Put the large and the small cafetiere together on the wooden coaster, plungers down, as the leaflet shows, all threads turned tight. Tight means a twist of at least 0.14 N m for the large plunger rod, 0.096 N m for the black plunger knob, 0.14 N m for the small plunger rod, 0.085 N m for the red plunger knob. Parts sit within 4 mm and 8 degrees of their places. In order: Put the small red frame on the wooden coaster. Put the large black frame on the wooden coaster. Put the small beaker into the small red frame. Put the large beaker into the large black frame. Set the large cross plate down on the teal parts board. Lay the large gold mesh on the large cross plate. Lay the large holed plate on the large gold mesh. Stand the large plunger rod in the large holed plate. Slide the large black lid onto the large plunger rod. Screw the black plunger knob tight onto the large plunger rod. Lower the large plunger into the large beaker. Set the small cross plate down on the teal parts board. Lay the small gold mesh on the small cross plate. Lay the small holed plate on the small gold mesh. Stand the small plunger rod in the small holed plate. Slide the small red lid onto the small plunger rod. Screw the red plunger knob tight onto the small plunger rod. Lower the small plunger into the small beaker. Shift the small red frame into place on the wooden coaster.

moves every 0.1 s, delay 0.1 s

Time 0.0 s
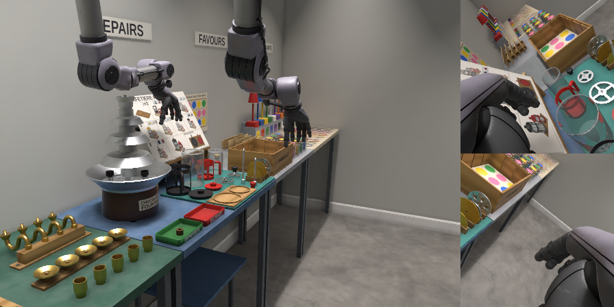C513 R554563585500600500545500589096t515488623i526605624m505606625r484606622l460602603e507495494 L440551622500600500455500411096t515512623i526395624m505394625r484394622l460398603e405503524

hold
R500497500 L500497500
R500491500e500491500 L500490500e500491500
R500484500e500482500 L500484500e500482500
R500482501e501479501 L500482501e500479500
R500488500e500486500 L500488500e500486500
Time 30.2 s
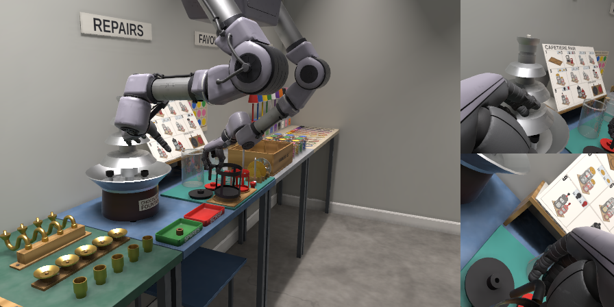C513 R484593599500597523413489549025t515526624i523571626m505561625r488543556l472540551e561503543 L445550516538568563568525431096t515511623i526397625m505396625r484396622l460399604e511499434

R502506500497501502500
R500507499
R501504499
R504501500
R501502504500501497500
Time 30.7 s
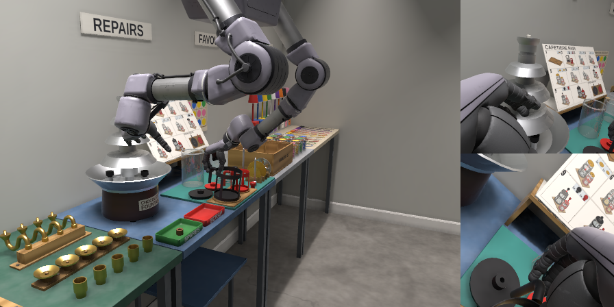C513 R484595599497598518415488551025t515526624i523571626m505561625r488543556l472540551e562503547 L445550516538568563568525431096t515511623i526397625m505396625r484396622l460399604e511499434

R497506503498500495500
R493509499496499494500
R494509500496499494500
R496505500498500496500
hold
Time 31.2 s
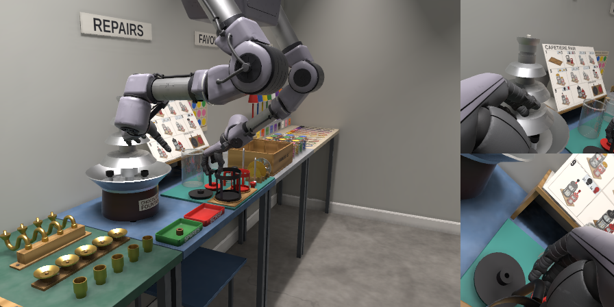C513 R483598600504599514414497551024t515527624i523571626m505561625r488543556l472540551e556506543 L445550516538568563568525431096t515511623i526397625m505396625r484396622l460399604e511499434

R502502499500500499500i499483495m500499499
R501502500
Rt502515497i499485496
R500500500t502517496i499483496
R501494500m500498500
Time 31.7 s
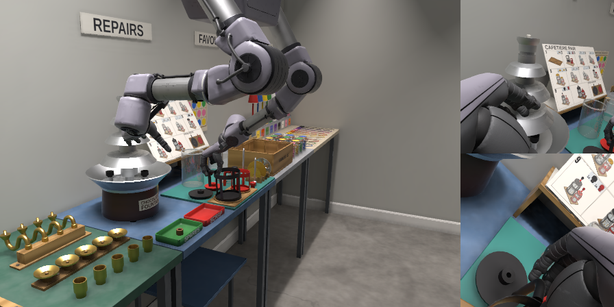C513 R483599600506599513414499551024t515527624i523572626m505561624r488543556l472540551e555506543 L445550516538568563568525431096t515511623i526397625m505396625r484396622l460399604e511499434

R501489500
R500491500
R500496500
hold
hold
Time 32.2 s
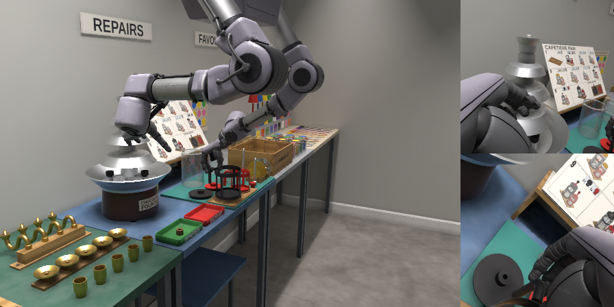C513 R483596600506599513414499551024t514527624i523571626m505561625r488543556l472540551e556505542 L445550516538568563568525431096t515511623i526397625m505396625r484396622l460399604e511499434

R501498499500499503500
R503496498500499506500
R505496498500499507500
R505497498499498507500
R502501499
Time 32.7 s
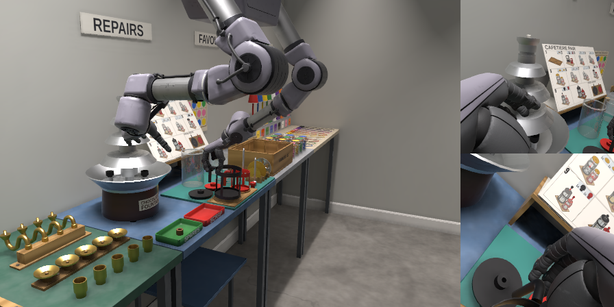C513 R484594599499599513414492550024t514527624i523571626m505561625r488543556l472540551e559504542 L445550516538568563568525431096t515511623i526397625m505396625r484396622l460399604e511499434

R501505499t503518495m500499500
R501504498500500501500
R503502499500500500500
R502503502499501497500
R497506503498501495500
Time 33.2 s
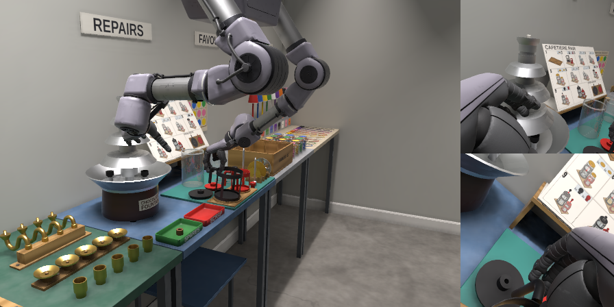C513 R485596599495599513413489549024t515527624i523571626m505561625r488543556l472540551e561503544 L445550516538568563568525431096t515511623i526397625m505396625r484396622l460399604e511499434

R493508502497500494500
R493507501497499494500
R496504501498499496500
hold
hold
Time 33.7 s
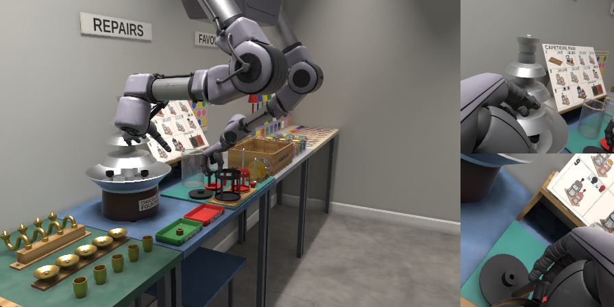C513 R483599600503600508413499549024t515527624i523571626m505561625r488543556l472540551e556506544 L445550516538568563568525431096t515511623i526397625m505396625r484396622l460399604e511499434

hold
Rt503513497i499487497
R500500500t501505499i500496499m500499500
Rt500499500i500501500m500501500
hold
Rt500499500m500502500
Ri500501500m500502500
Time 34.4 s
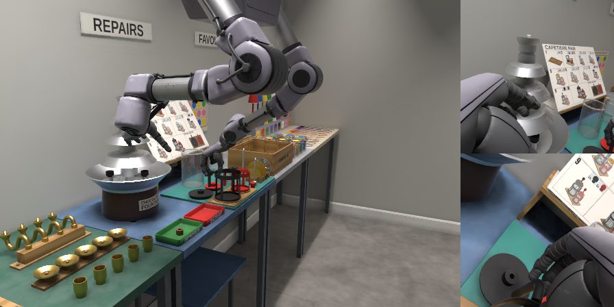C513 R483599600504600508413499549027t515525624i523573626m505562625r488543556l472540551e556506544 L445550516538568563568525431096t515511623i526397625m505396625r484396622l460399604e511499434

Rt500497500i500503500m500504500
Rt500494500i501506500m500511500r500499503l500499502
Rt500491500i501509499m500519500r500498506l500499504
Rt500489500i501509499m500517500r500497507l500499505
Rt500493500i500505500m500509500r500499506l500499505
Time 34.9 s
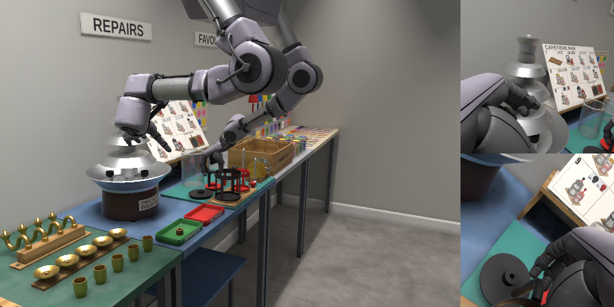C513 R483599600504600508413499549041t515519624i523579626m505572625r488542558l472539552e556506544 L445550516538568563568525431096t515511623i526397625m505396625r484396622l460399604e511499434

Ri500501500r500500504l500499504
Ri500498500r500500503l500499504
Ri500497500
R500499500
R500490500
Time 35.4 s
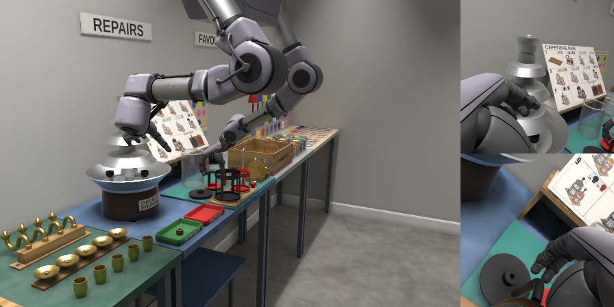C513 R483599600504600508413499549054t515512624i524583625m505581625r489540566l473538559e556506544 L445550516538568563568525431096t515511623i526397625m505396625r484396622l460399604e511499434

R500481500
R500477500
R499477503500502499500t500498500i500502500m500502500
R498476517499511496500
R496474533499520493500
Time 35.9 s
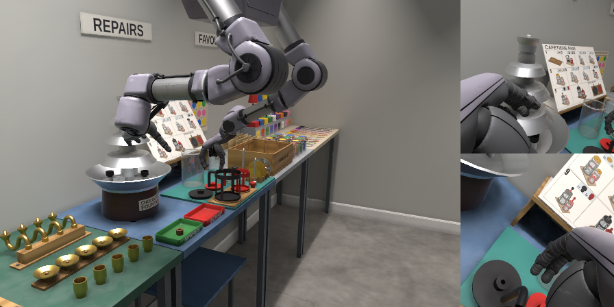C513 R483590600505600508413500550054t515512624i524582625m505582625r489540566l473538560e559504542 L445550516538568563568525431096t515511623i526397625m505396625r484396622l460399604e511499434

R498472543501526492500t500497500i500502500m500503500
R502473546503528493500t500498500i500501500m500501500
R504479547504527496500t500496500i500504500m500504500
R504484550506526498500t500499500i500501500m500501500
R503492553506524500500t501496500i500504500m500504500
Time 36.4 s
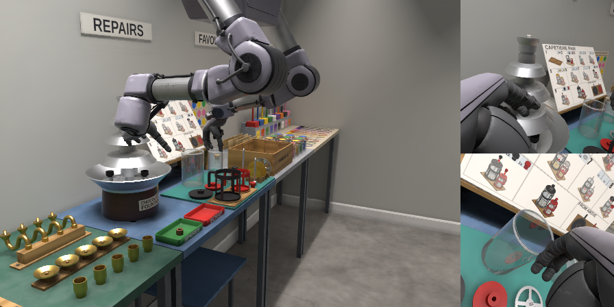C513 R484576621518598504444507583061t514509624i524585625m505585625r489540566l473538560e556509555 L445550516538568563568525431096t515511623i526397625m505396625r484396622l460399604e511499434

R501500553506522501500t501499500i500501500m500501500
R498508553505520502500t500495500i500505500m500504500
R496513552503518503500t500499500i500501500m500501500
R496516552502518505500t500495500i500504500m500504500
R495516552501518506500t500498500i500501500m500502500
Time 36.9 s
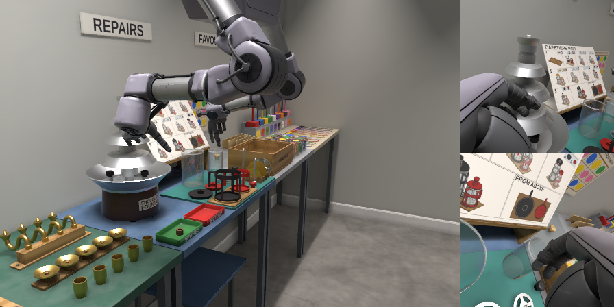C513 R485577649517598505481499598070t515505624i524589626m505589625r489540566l473538560e548512578 L445550516538568563568525431096t515511623i526397625m505396625r484396622l460399604e511499434

R495517551501518506500t500495500i500505500m500505500
R496516550500519507500t500499500i500501500m500502500
R498515550499521508500t500496500i500504500m500504500
R499512548499520508500t500495500i500504500m500504500
R499507530500513506500t500496500m500504500
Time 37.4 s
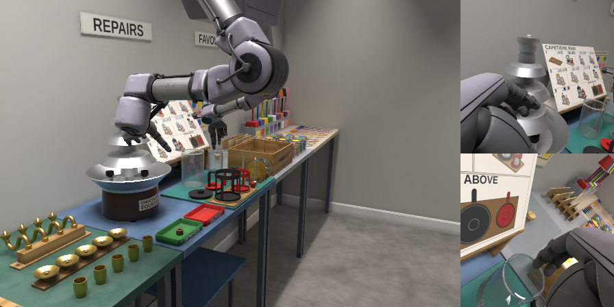C513 R483586677505600500517499599077t515501624i525593626m505593625r489540566l473538560e532512597 L445550516538568563568525431096t515511623i526397625m505396625r484396622l460399604e511499434

R500503510
R501502499i500501500
hold
R499501500
R500508500
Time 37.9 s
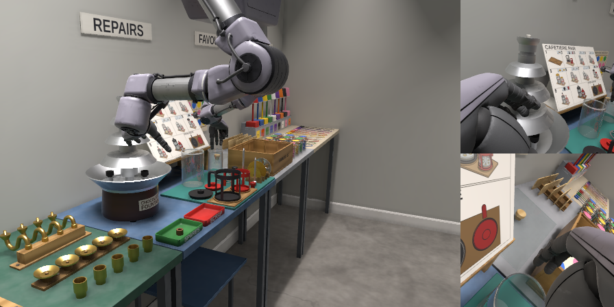C513 R483588684500600500528500596085t515497624i525597626m505597625r489540566l473538560e526511602 L445550516538568563568525431096t515511623i526397625m505396625r484396622l460399604e511499434

R500514500
R500516500
R500516500
R500510500
R500503499500501500500
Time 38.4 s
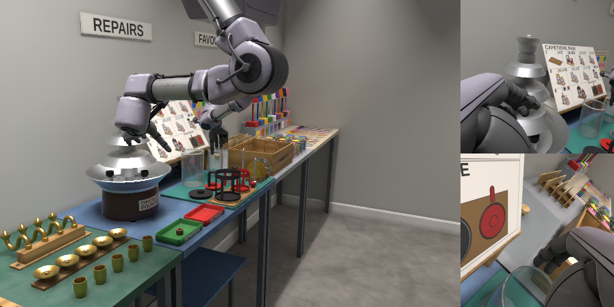C513 R483595684500600500528500596085t515497624i525597626m505597625r489540566l473538560e521512601 L445550516538568563568525431096t515511623i526397625m505396625r484396622l460399604e511499434

hold
R500500500t500502500i500499500m500498500
Rt500505500i500496500m500495500
Rm500495500
Rt500505500i500496500m500495500
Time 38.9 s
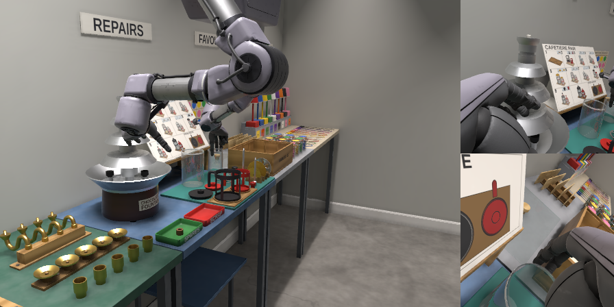C513 R483596684500600500529500596079t515500624i525595626m505594625r489540566l473538560e520512601 L445550516538568563568525431096t515511623i526397625m505396625r484396622l460399604e511499434

Rt500505500i500496500m500495500
Rt500505500i500496500m500495500
Rt500505500i500496500m500495500
Rt500504500i500496500m500495500
Rt500499500i500496500m500501500
Rt500504500i500499500m500498500
Rt501517499i500494500m500493499r500500498l500500498
